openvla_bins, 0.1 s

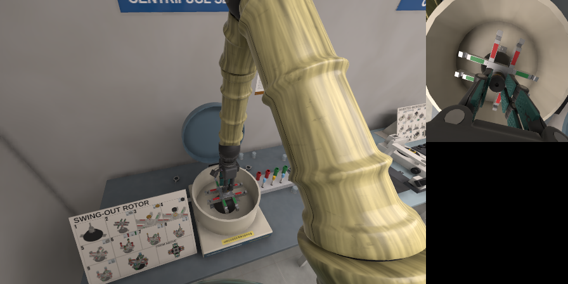R 62 202 803, 0 79 61, -30 -59 75, 28. Base. Camera 855, 0 -79 -62

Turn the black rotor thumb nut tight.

128 128 128 128 160 152 38 128 128 128
